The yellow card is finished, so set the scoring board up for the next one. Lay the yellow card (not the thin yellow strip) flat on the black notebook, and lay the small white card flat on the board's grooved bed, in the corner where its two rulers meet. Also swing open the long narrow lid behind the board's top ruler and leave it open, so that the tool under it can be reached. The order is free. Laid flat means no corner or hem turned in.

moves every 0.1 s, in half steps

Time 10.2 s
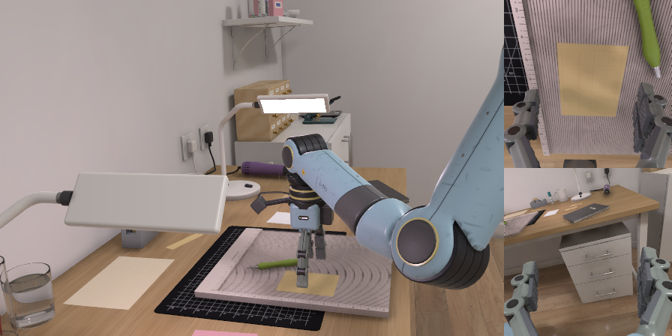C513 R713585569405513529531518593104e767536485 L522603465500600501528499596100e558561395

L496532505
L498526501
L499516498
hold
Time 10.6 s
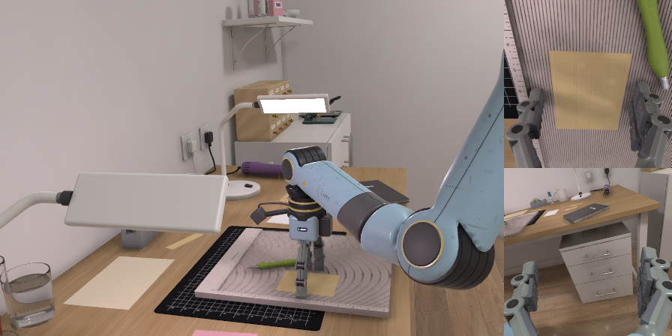C513 R713585569405513529531518593104e767536485 L522608466499600500529500596093e559562397

L500504500500500500469
hold
hold
hold
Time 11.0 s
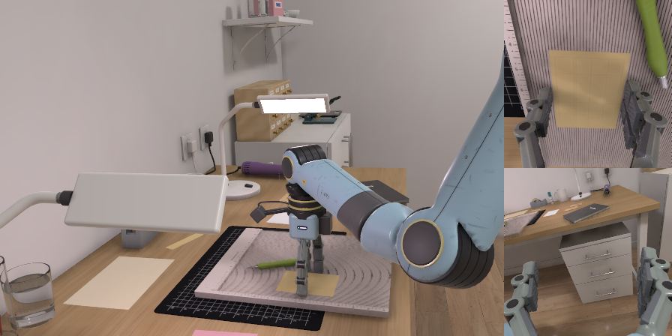C513 R713585569405512529531518593104e767536485 L522607466499600500529500596074e559562397

L500510500
hold
hold
hold
L500504500
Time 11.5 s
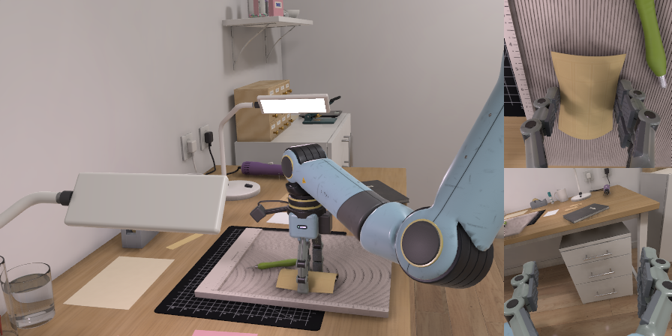C513 R713585569405512529531518593104e767536485 L522607466499600500529500596065e559562397

L500496500
L500480500
L502462499
L500450500
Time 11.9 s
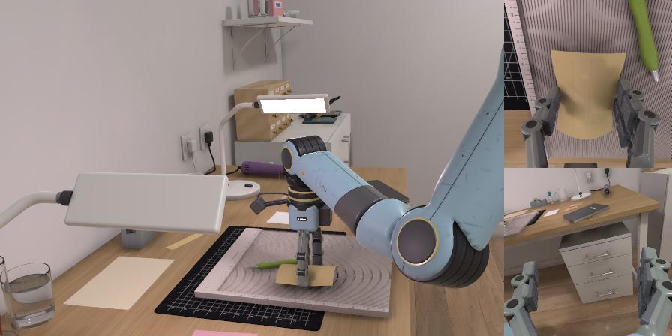C513 R713585569405513529531518593104e767536485 L522602466499600500529500596063e558561397

L500450500
L500468500
hold
L499498498
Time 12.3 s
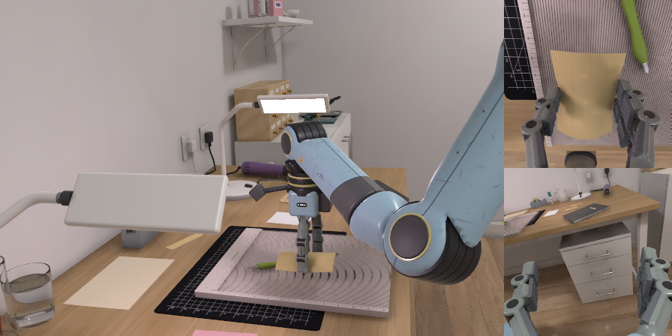C513 R713585569405513529531518593104e767536485 L522597466499600500529500596063e555560397

hold
L502498506502498499500
L508496545508488495500
L516494587516478488500
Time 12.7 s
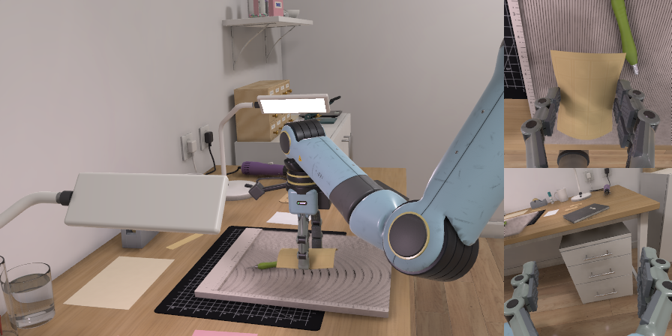C513 R713585569405513529531518593104e767536485 L523596472502600504524495597063e556560399

L522488612519476485500
L526484614519478485500
L529478612518480484500
L534474612517482482500
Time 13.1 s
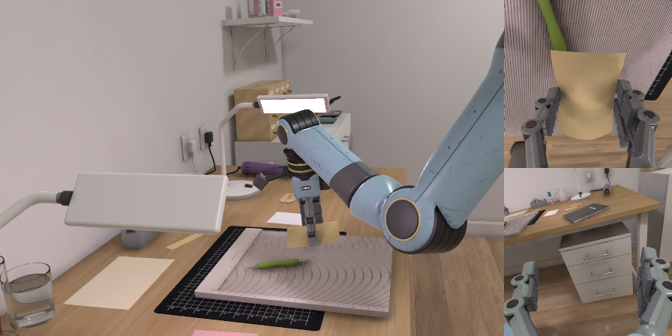C513 R713585569405513529531518593104e767536485 L528593495512598517507482598063e559560417

L537468609517482482500
L539464606516484485500
L543460601514486484500
L547456598514488484500
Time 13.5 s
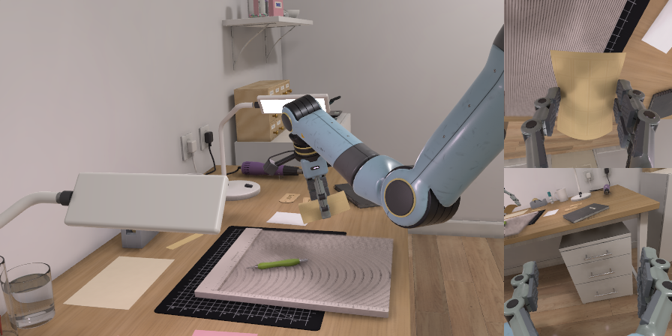C513 R713585569405513529531518593104e767536485 L537586517521593529493472596063e563556434

L550452596514490484500
L551450593512490485500
L553446590509492485500
L556444587509494485500
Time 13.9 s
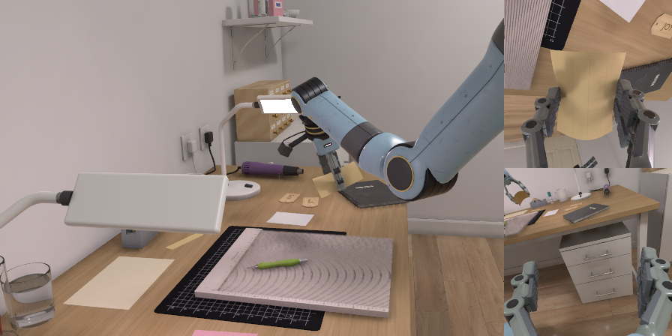C513 R713585569405513529531518593104e767536485 L548575536529588536484467593063e568550448

L560442583509494485500
L562440579509494485500
L564438573507496486500
L565436572506496487500
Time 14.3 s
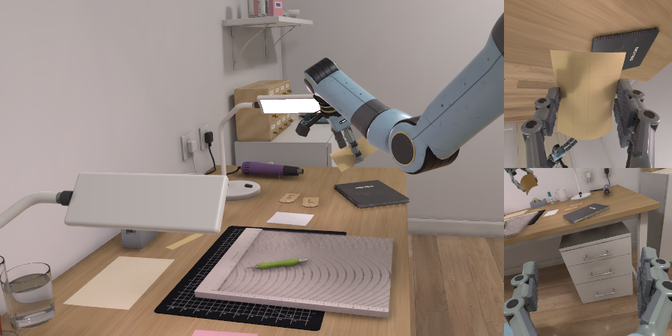C513 R713585569405513529531518593104e767536485 L561563552537583542477464591063e573541459

L569434567507498488500
L572432563507498488500
L573434558504498488500
L568440551502500489500
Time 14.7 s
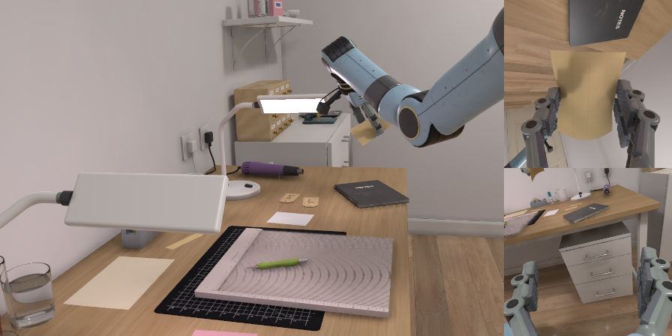C513 R713585569405513529531518593104e767536485 L576550565543578545473464589063e579532469

L544462531
L516486511502500496500
hold
hold
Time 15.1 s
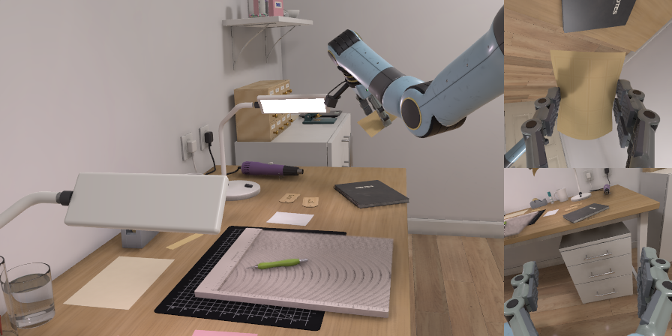C513 R713585569405513529531518593104e767536485 L580546568545577545472464589063e581528472

hold
hold
R499502498 L499502498
R499510498e500510500 L499510498e501510502
R500522500e501522502 L500524500e501524502
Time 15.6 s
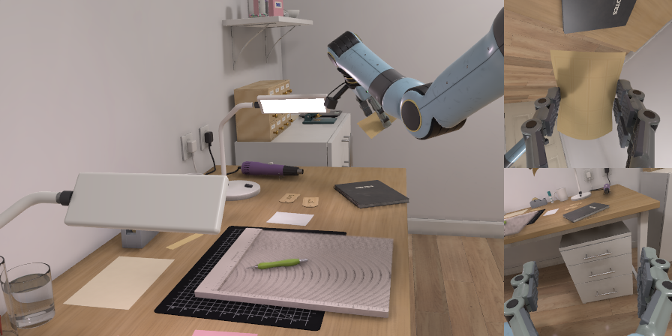C513 R713587569405513529531518593104e767536485 L580548568545577545472464589063e581529472

R500536500e501534502 L500536500e501540502
R500544500e499542503 L500546500e501546502
R500550500e494548502 L500552500e501550502
R500550500e495546503 L500550500e501550502
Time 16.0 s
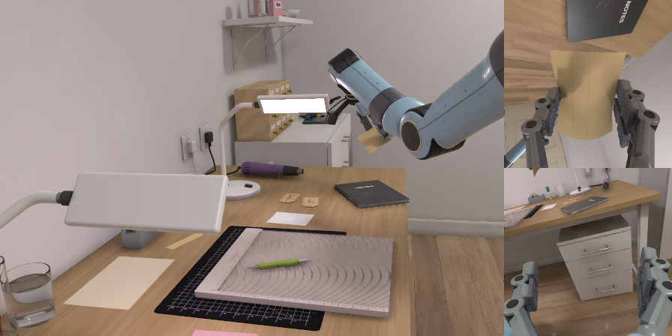C513 R713597569405513529531518593104e766545485 L580558568545577545472464589063e581538472

R500546500e501542502 L500544500e501548502
R502542499e503538501 L501542497e500548504
R502542499e501538502 L501542497498500501500e502546503
R502542499e504538502 L500542500e500546504
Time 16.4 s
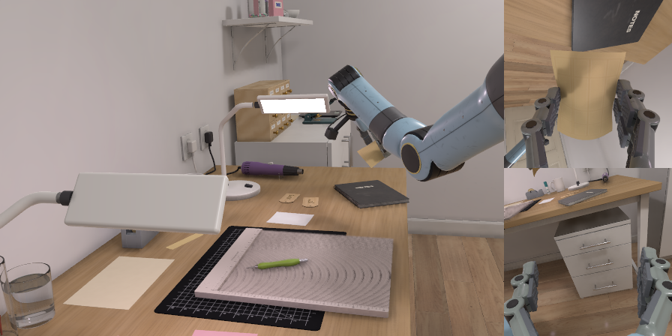C513 R713606569405513529531518593104e766554486 L580568568545577545472464589063e581548472

R500542500e504538502 L500542500e500548504
R500542500e504538502 L500542500e499552503
R499546498e501542502 L499546498e501554502
R499546498e502542503 L500546500e499554503
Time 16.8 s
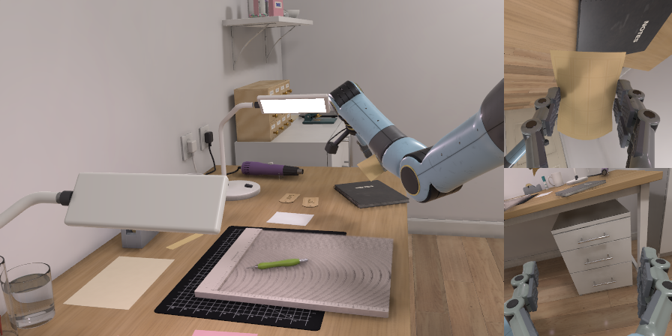C513 R713616569405513529531518593104e767562486 L580577568545577545472465589063e581559473

R500546500e502540503 L500546500e499554503
R500544500e503538505 L500542500e500554504
R500546500e502540503 L501546497e499556503
R500544500e502538503 L501544497e501556502
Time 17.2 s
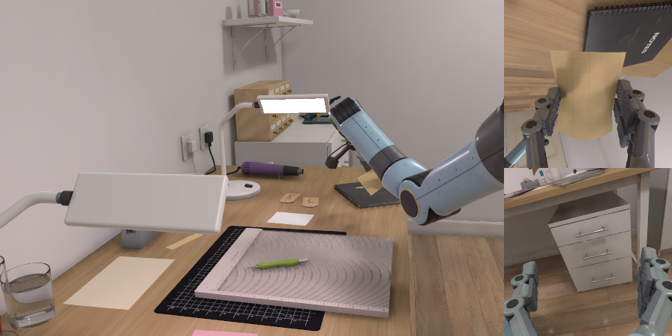C513 R713625569405513529531518593104e767571487 L580587568545577545472464589063e582570474

R500540500500500500500e505534504 L500542500e500552504
R500530500e510524505 L500530500e500548507
R500520500e510516505 L500518500e499536506
L500506500502500499500
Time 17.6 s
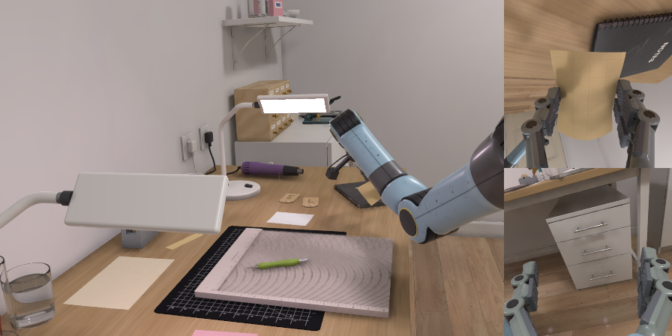C513 R713631569405513529531518593104e769576488 L580592568545577545472464589063e582580475

L500498500
hold
hold
hold
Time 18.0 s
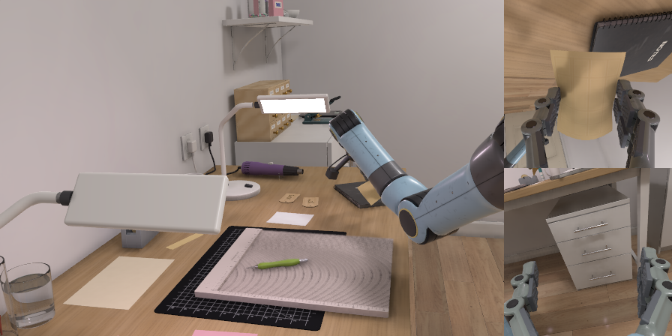C513 R713631569405513529531518593104e769576488 L580592568545577545472464589063e582580475

L502504525499498506500
L502508551498496511500
L504510566495496515500
L504512566495496515500
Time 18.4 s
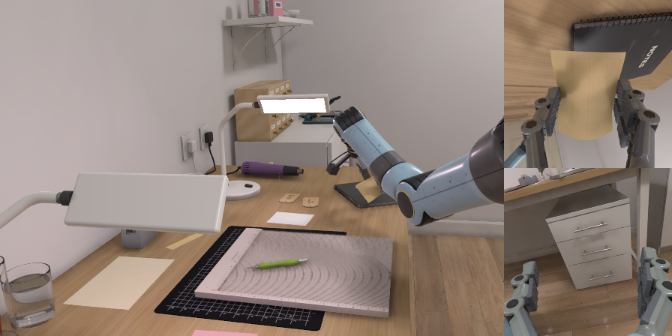C513 R713631569405513529531518593104e769576488 L581594578539581544473464589063e582573480

L504510566497496514500
L503510564499496513500
L502514551500496512500
L500520533499496510500
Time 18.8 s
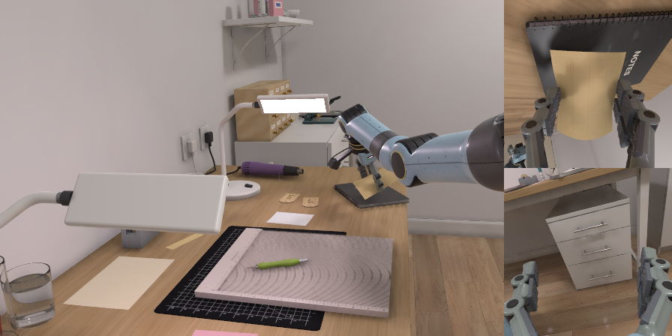C513 R713631569405513529531518593104e769576488 L582597590531585543474464590063e580556487

L499518517
L500512507
hold
L500502500501500502526
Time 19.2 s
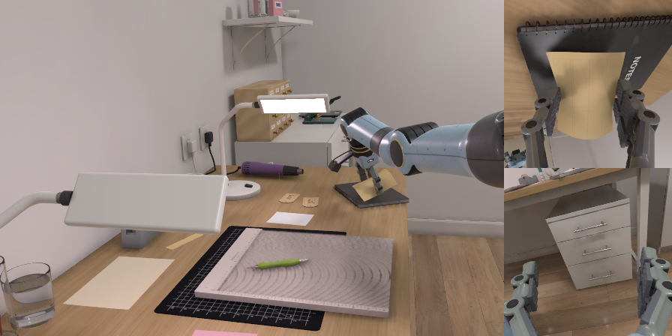C513 R713631569405513529531518593104e769576488 L582599591529585543474464589064e580550488

hold
hold
hold
hold
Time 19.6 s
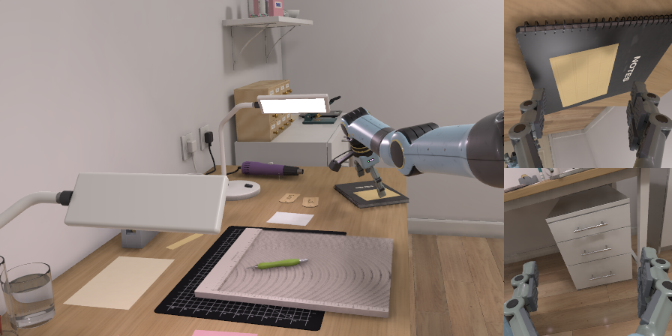C513 R713631569405513529531518593104e769576488 L582599591529585543474463589090e580551488

hold
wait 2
L490484478498504501497
L477468457497508507493
L455472445494506516500
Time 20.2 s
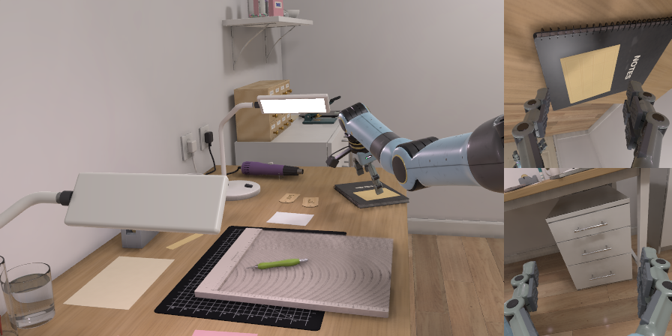C513 R713631569405513529531518593104e769576488 L579595586527587542478463590083e581558487

L440486448489502524496
L428500451486500530500
L422504453484498534495
L420506454484496534500
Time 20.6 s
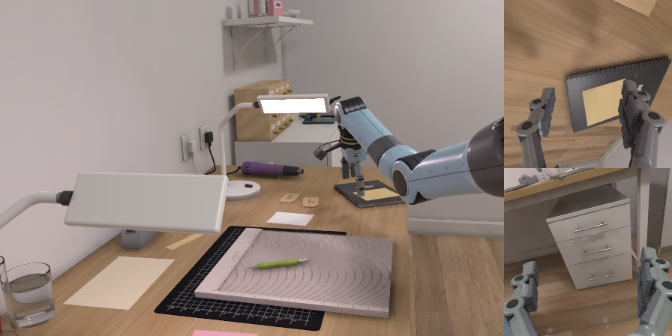C513 R713631569405513529531518593104e769576488 L564595576508594534485468594074e581564484

L419506455485496536496
L415506457483496537500
L413508461483496537497
L410510470483496537500
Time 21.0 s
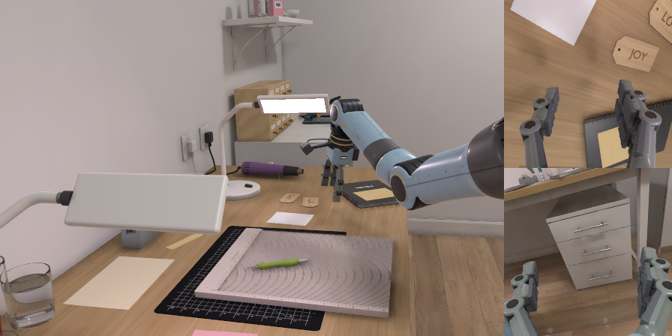C513 R713631569405513529531518593104e769576488 L547597569483596524490475596067e579566483

L407514474485496536497
L404512476485498536500
L406512475485498536496
L404512476483496537500
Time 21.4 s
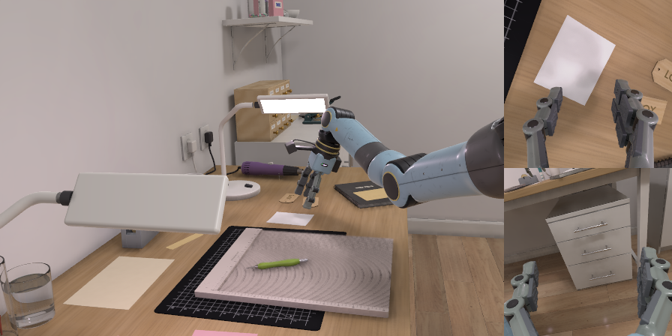C513 R713631569405513529531518593104e769576488 L528600564460591513494483598060e575565483

L412510478487496535500
L444504486491498523500
L477502494
hold
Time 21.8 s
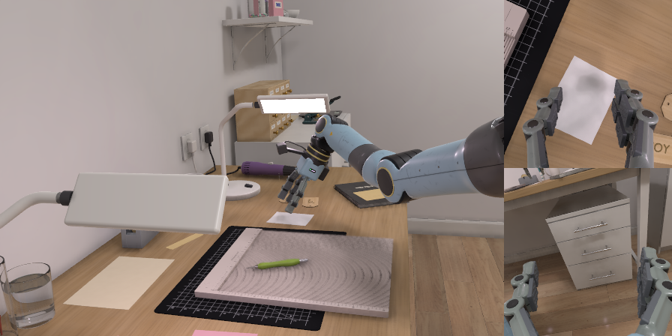C513 R713631569405513529531518593104e769576488 L518601562449585508494488599060e573563483

hold
L495518496501498502490
L493536493
L493540493499498503500
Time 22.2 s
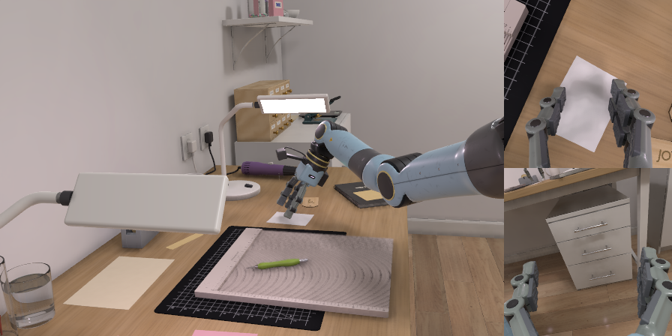C513 R713631569405513529531518593104e769576488 L517606561448585507493487599050e573564482

L498528497
hold
L503504498501500497500
L513506494499500484500
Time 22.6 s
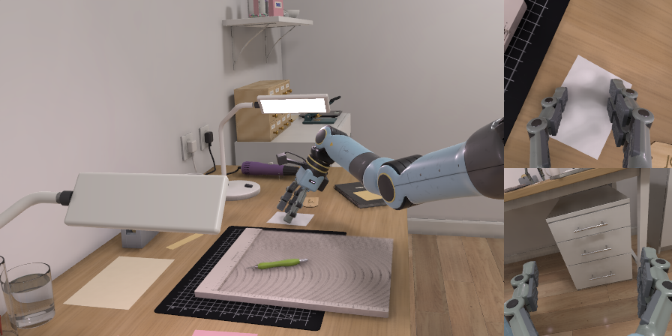C513 R713631569405513529531518593104e769576488 L517608561448585507493488599049e573565482

L526508488497500469500
L534510486495500463500
L535510485496500460500
L535510485495500458500
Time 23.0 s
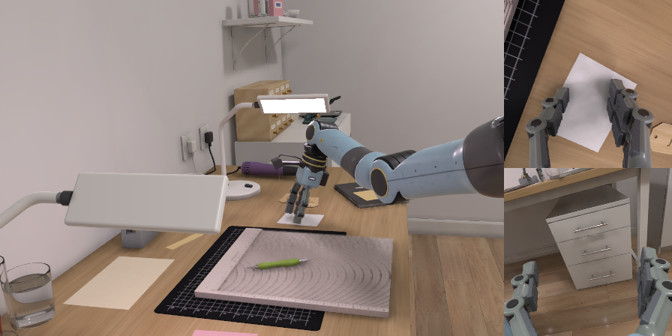C513 R713631569405513529531518593104e769577488 L524609558471596504490492599049e569563482

L534508486494500461500
L521508489495500474500
L510504494
L502494496
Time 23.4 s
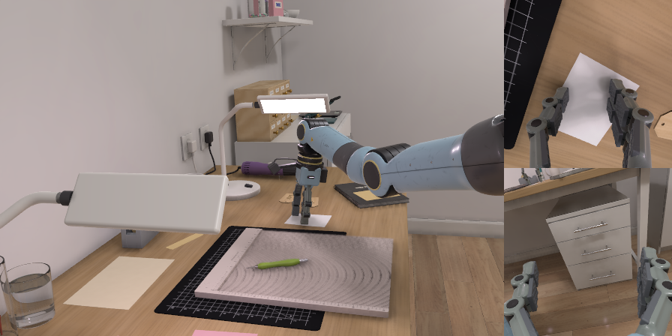C513 R713631569405513529531518593104e769577488 L527609557485599502489496599049e565559482

L503486498499504498513
L508482497500514496500
L512488497497526492523
L515494497496532491500
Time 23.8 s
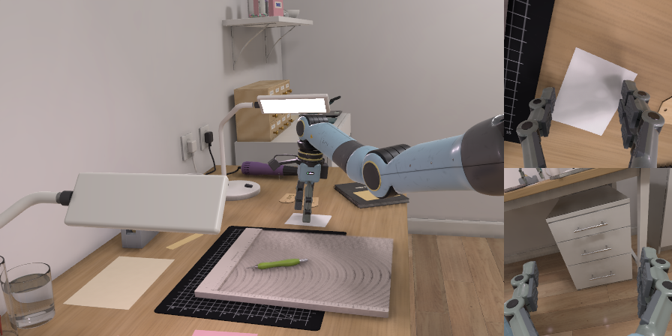C513 R713631569405513529531518593104e769576488 L529607556489599502502498600074e565559482

L515494497496534491514
L515494497496534491500
L515494497496532491520
L515494497496532491500
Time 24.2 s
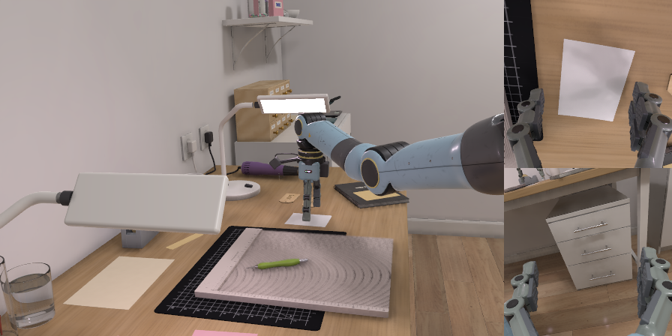C513 R713631569405513529531518593104e769576488 L532606556496600502525499597098e565558482

L513494499497530492500
L509496499497520495500
L504498500499508498500
L502498499
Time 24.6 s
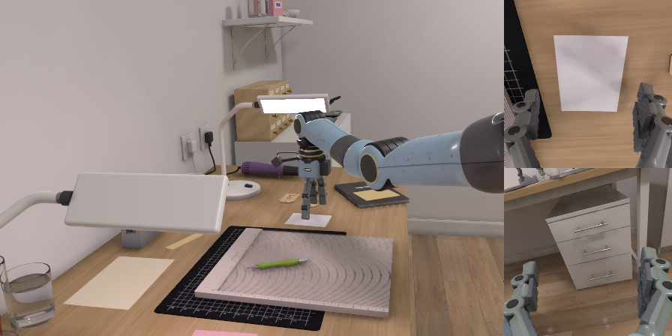C513 R713631569405513529531518593104e769576488 L534605556499600500537500593100e564556483

hold
hold
L499514503500496500494
L499528506502494499493
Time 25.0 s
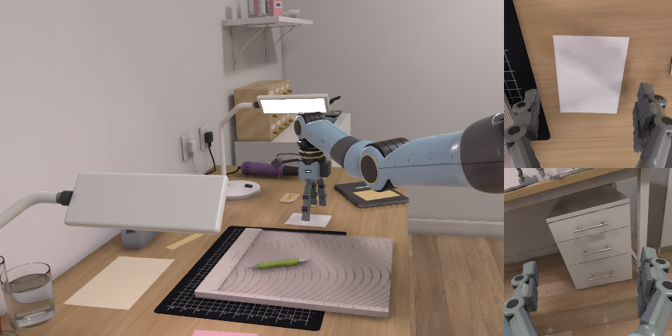C513 R713631569405513529531518593104e769576488 L534607556499600501535500594098e564556482

L499532503
L498524501
L500514500
L500504500500500500470
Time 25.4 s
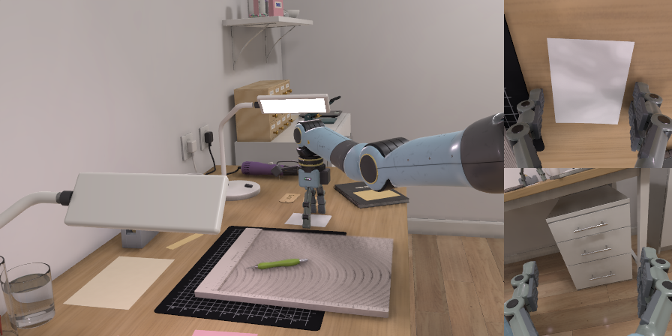C513 R713631569405513529531518593104e769576488 L534611556500600501534499594093e564556482

L503502498
L507502500
L508506502
R500500500 L510508501
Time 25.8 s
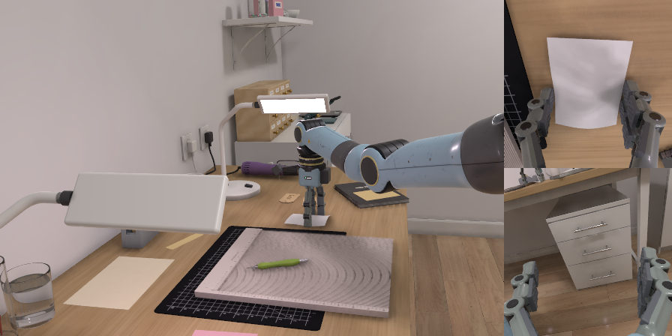C513 R713631569405513529531518593104e769576488 L534610556499600500535500594066e564557482

L512508500
L511510498
L512510500
hold
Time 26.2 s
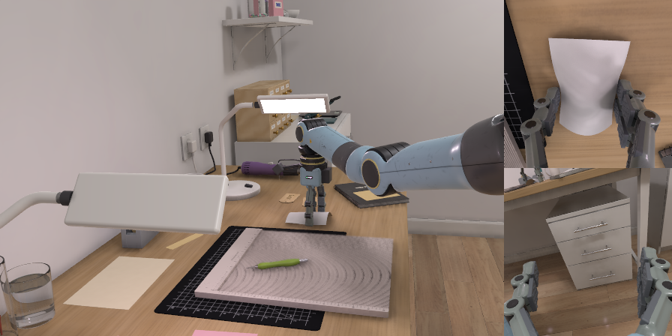C513 R713631569405513529531518593104e769577488 L534610556499600501535500594064e565558482

hold
L509510499
hold
hold
L509504499
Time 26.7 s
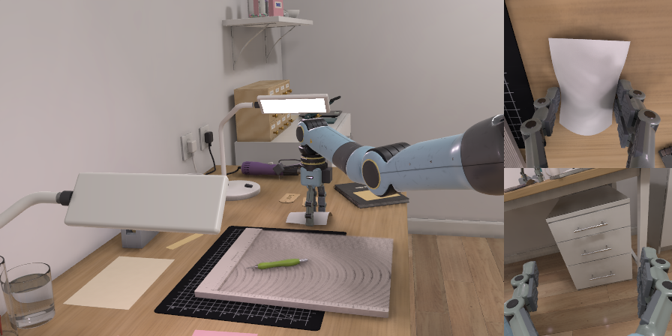C513 R713631569405513529531518593104e769577488 L534610556499600501535500594064e565558482

L508496497
L505486497
L501478490
R500498500 L495472470
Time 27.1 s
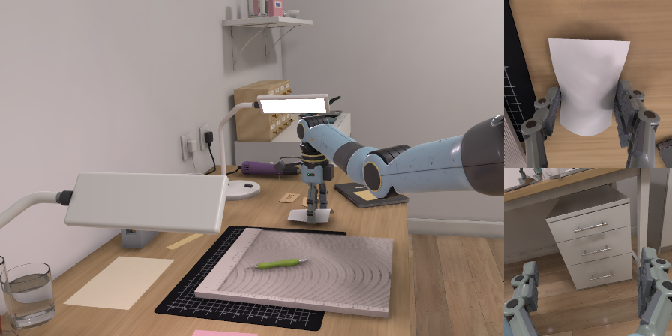C513 R713631569405513529531518593104e769576488 L536608555500600501535499594064e566560482

L493470452
L494480461
L498492482
hold
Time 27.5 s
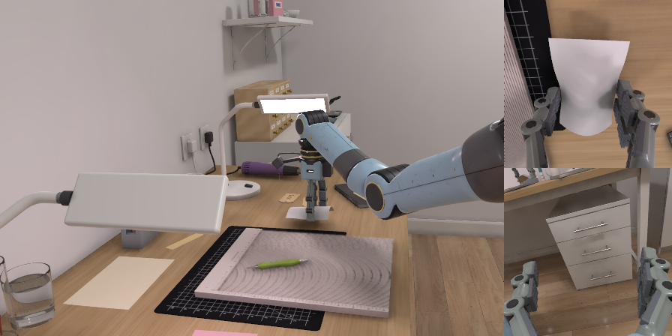C513 R713631569405513529531518593104e769576488 L534604548500600502534499594064e566568478

hold
hold
R500492500e499496498 L500492500e500492500
R500482500e499486498 L500480500e502478499
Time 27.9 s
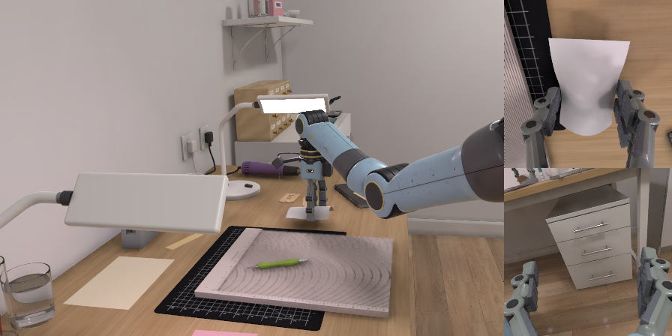C513 R713631569405513529531518593104e769576488 L534603548500600501534499594064e566568478

R499468498e498476497 L500464500e502462499
R499458498e500466496 L502456499e502450496
R500448500e502456496 L502448499e502442496
R500444500e505450497 L500444500e501440497
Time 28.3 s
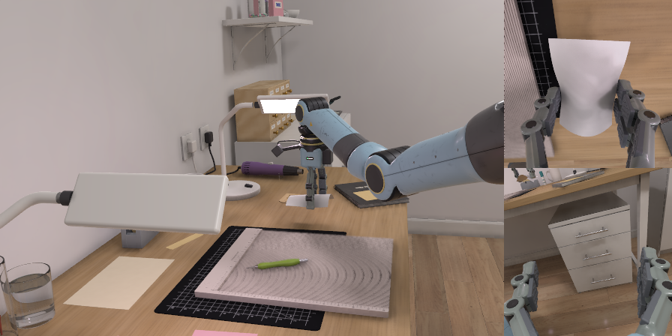C513 R713622569405513529531518593104e769569488 L534594548500600501534499594064e566558478

R499448498503500501500e502456496 L499448498e501444497
R499456498e500462496 L499456498e502448496
R501460497500500500500e497468495 L500462500e502452496
R502458499e498464497 L500458500501500502500e502450496
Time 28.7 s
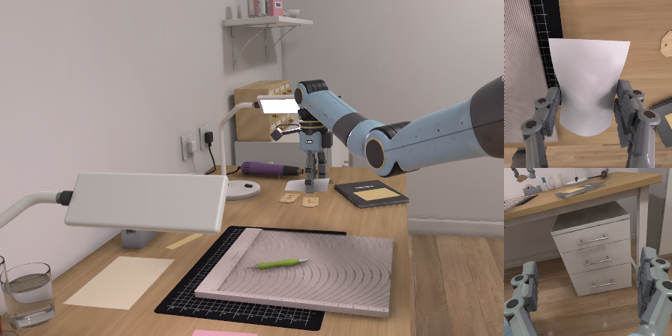C513 R712612569405512529531518593104e770560487 L534585548500600501534499594064e566546477

R500456500e498462497 L500456500e502446496
R500454500e498462497 L500454500e501444497
R499456498e498462497 L500456500e501444497
R499456498e498462497 L501456497e500446496
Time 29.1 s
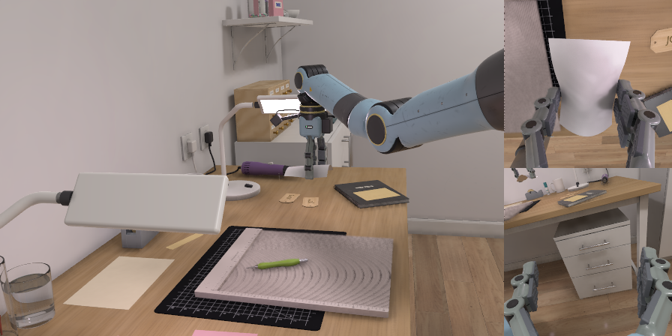C513 R713603569405512529531518593104e769552486 L534576549499600501534499594064e566535477

R499454498e498460497 L501454497e501444497
R502454499e498458497 L499456498e499442498
R502456499e496460498 L500456500e499440498
R500456500e496460498 L500456500e499440498
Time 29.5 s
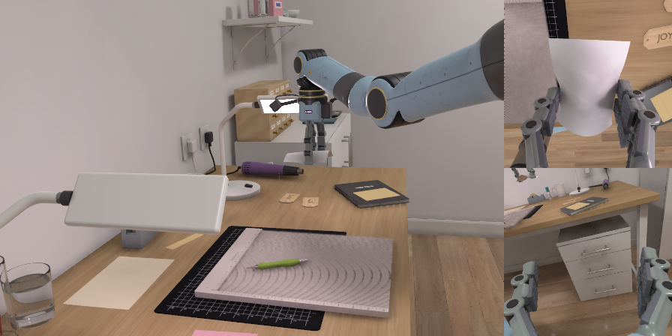C513 R713594569405512529531518593104e769544485 L534567548499600501534499594064e566523476

R500454500e498460497 L500454500500500500500e499440498
R500458500e496462498 L499460498e499444498
R499470498e492472498 L501470497e501452497
R499482498e493484500 L500484500e499470498
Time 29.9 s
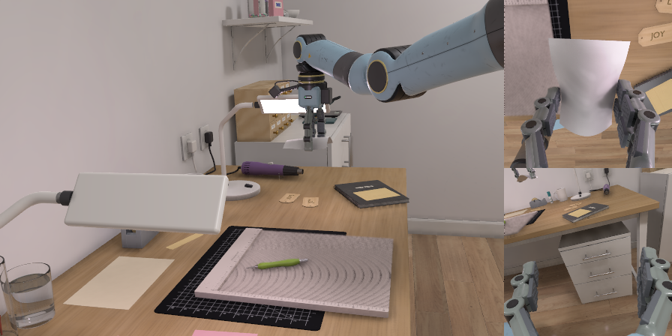C513 R713586569405512529531518593104e768536485 L534558548499600501534499594064e566511475

R502494499
hold
R500498500
hold
